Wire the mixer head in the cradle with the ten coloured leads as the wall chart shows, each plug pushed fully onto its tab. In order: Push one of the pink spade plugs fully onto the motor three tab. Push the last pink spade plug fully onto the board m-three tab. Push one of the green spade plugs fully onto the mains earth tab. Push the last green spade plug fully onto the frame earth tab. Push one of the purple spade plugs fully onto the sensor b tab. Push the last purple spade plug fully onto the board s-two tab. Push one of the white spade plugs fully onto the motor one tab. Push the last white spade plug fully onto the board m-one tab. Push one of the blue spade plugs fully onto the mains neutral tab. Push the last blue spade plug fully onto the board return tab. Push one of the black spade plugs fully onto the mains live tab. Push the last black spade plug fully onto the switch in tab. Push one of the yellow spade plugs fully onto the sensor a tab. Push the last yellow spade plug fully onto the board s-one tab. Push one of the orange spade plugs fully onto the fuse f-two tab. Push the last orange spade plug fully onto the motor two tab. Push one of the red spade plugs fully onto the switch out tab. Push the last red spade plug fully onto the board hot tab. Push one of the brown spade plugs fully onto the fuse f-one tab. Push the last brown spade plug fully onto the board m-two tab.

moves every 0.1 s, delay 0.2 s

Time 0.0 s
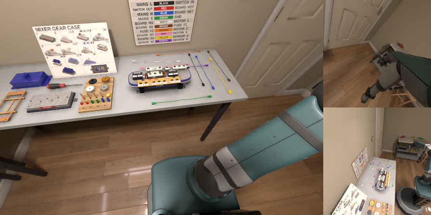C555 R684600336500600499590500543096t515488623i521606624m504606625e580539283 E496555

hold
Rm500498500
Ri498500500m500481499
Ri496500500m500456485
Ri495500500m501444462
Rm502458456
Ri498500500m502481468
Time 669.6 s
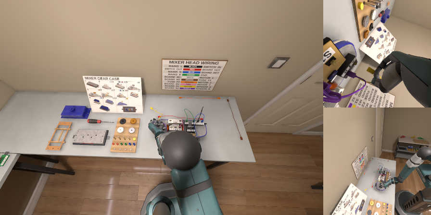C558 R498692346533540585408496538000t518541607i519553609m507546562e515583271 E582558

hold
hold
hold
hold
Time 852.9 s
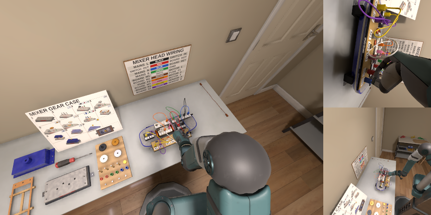C558 R537684322551563559423502564000t518541607i519552608m507545563e535560262 E582558

hold
hold
R502504500
R504504501
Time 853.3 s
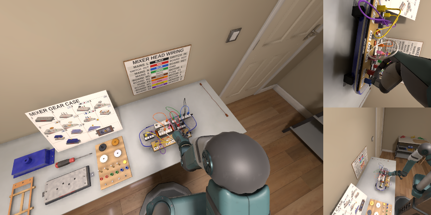C558 R536684322551563559423502564000t518541607i519552608m507545563e535560262 E582558

hold
hold
R500504500
hold
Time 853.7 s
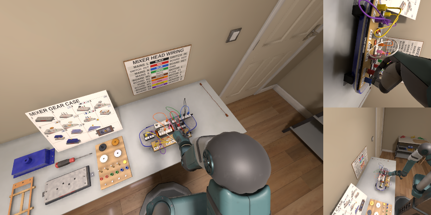C558 R537684322551562559423502564000t518541607i519552608m507545563e535560262 E582558

hold
R500506500
R500508500
R500510500
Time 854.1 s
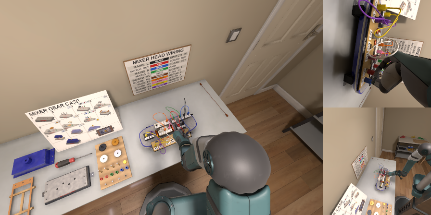C558 R537684322551563559423502564000t518541607i519552608m507545563e535560262 E582558

R501511500
R501512501
R501511499
hold
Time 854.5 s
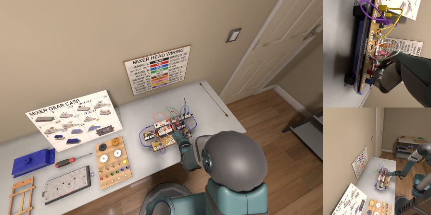C558 R537685322551562559423502564000t518541606i519552608m507545563e535561263 E582558

hold
R501514499
R501516499
R501517499
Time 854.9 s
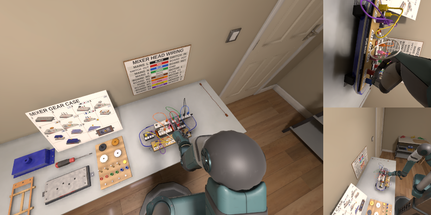C558 R537685323551562560423501564000t518541606i519552608m507545563e535561264 E582558

R501516499
R501511499t505527479
R501505499
R501500499
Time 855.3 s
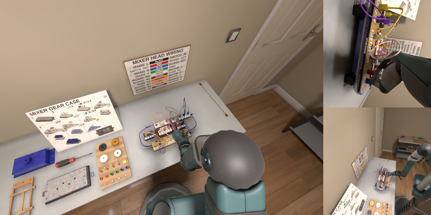C558 R536685323550562560423501564000t518541606i519552608m507545563e534561264 E582558

R501497499t505527478
hold
R501498500
R501499500
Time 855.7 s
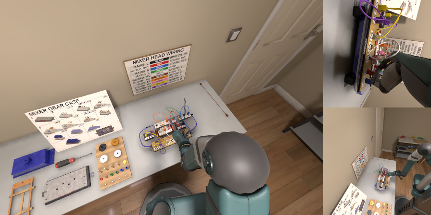C558 R537684321551563559423502564000t518541607i519552608m507545563e535560262 E582558

R500500500
hold
R500500500
Rt504526479i506476479
hold
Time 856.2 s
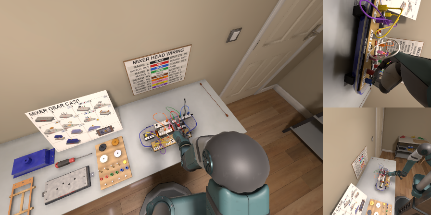C558 R537684322551563559423502564000t518541607i519552608m507545563e535560262 E582558

Rt504524480i506478480
Rt503517487i504484487m500500502
Rt501503495i501499495m500499504
Rt500491500i499510499m500499509
Rt500489501i499512500m500499506
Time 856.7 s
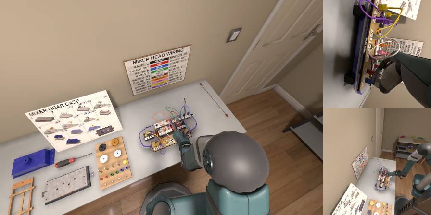C558 R537684322551563559423502564000t518540607i519552608m507545564e535560262 E582558

Rt499488502i498512501
R500500499t500495500i499505501m500500502
Rm500500504
R500499499t500501499i500499500
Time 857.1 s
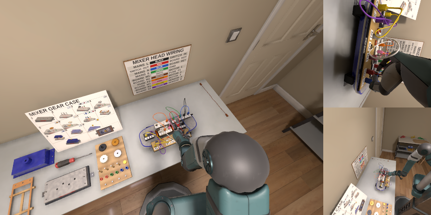C558 R537684322551563559423502564009t517529607i518564608m507543570e535560262 E582558

R497495496t500501500i500499500
R495489493500499500500i500499500
R495480494500499500500
R496472496499500501500
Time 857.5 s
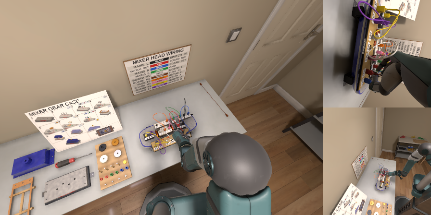C558 R536683321550563559423502564009t518530606i518564608m507543574e535559261 E582558

R497465497496504507500
R498461497493509513500
R499464498491513517500
R499469499491516520500
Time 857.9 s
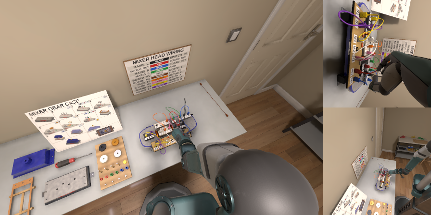C558 R534670319548568555425499566008t518530607i518564608m507543574e535549251 E582558

R500475500494517520500
R501480501496516519500
R501484501497515517500
R501487501497513515500
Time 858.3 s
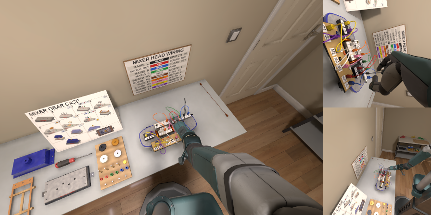C558 R534659318536585537444488582008t518530607i518564608m507543574e537538235 E582558

R502489501498512513500
R502490500498510511500
R501492500498508509500
R501493500499507508500
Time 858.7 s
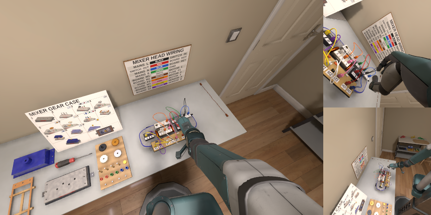C558 R534653318523593528464481591008t518530607i518564608m507543574e538535230 E582558

R501495500499506506500
R501496500500504504500
R500498500500502502500
hold
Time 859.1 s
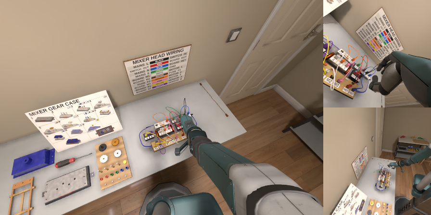C558 R534651318515596525475480595008t518530607i518564608m507543574e538534227 E582558

hold
hold
B502500501
B508500502
B516500504
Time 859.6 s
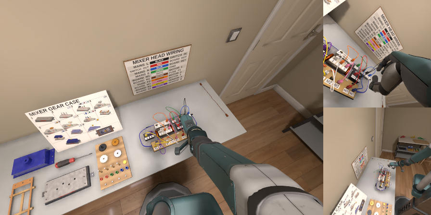C558 R534651318515596524476480595008t518530607i518564608m507543574e538534226 E582558

B525500506
B533500508
B541500511
B548501513
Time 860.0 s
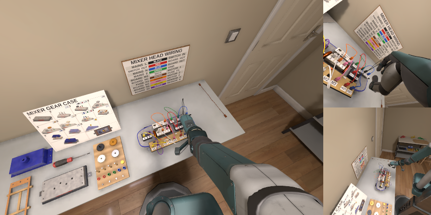C558 R534650318515596524476480595008t518530607i518564608m507543574e539534226 E582558

B554501514
B559501513
B564501514
B568501516
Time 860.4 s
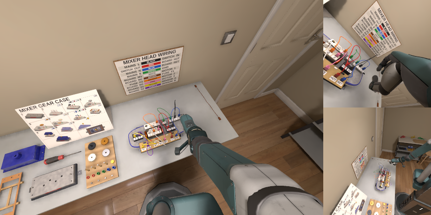C558 R534651318515596524476480595008t518530607i518564608m507543574e542534227 E582558

B570501517
B571501517
B571501518
B571501517
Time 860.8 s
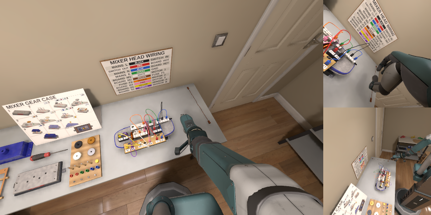C558 R534651318515596524476480595008t518530607i518564608m507543574e538534226 E582558

B570501517
B567501516
B562501515
B557501514
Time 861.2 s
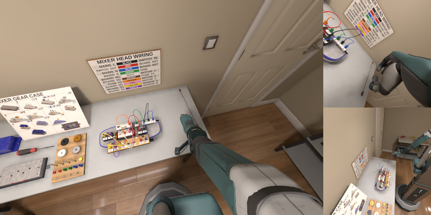C558 R534651318515596524476480595008t518530607i518564608m507543574e538534226 E582558

B551501512
B545501511
B538501509
B530500506
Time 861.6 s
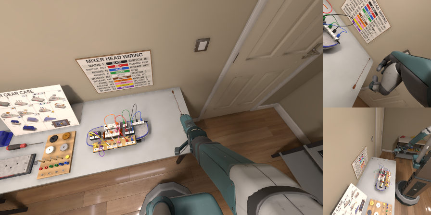C558 R533651318515596524476480595008t518530607i518564608m507543574e538534226 E582558

B522500503
B513500503
B506500503
B504500505
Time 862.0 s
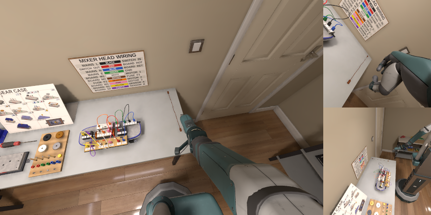C558 R533651318515596524476480595008t518530607i518564608m507543574e538534226 E582558

B507500509
B513500516
B519501521
B524501527
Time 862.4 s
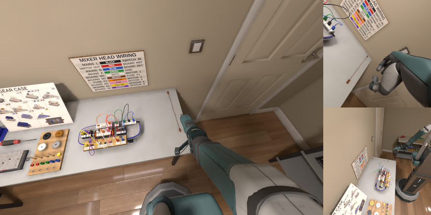C558 R534650318515596524476480595008t518530607i518564608m507543574e539534227 E582558

B529501531
B534501537
R500500500 B538502543
B543502548
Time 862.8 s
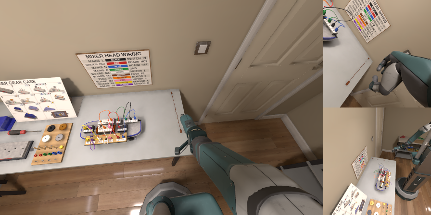C558 R534650318515596524476480595008t518530607i518564608m507543574e539534226 E582558

B547502552
B552503557
B555503562
R499500500 B559504565
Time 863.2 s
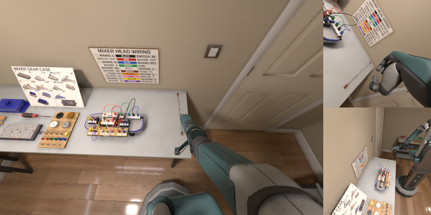C558 R534650318515596524476480595008t518530607i518564608m507543574e539534227 E582558

B562504569
B565505573
R500500500500500500500 B567505575
R499500500 B570505577
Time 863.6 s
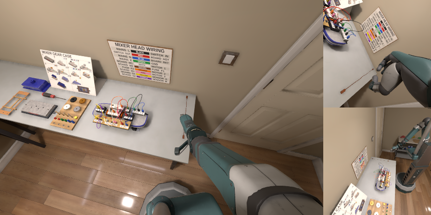C558 R533650318515596524476479595008t518530607i518564608m507543574e541534228 E582558

B571506578
B573506582
B574506582
B576506583
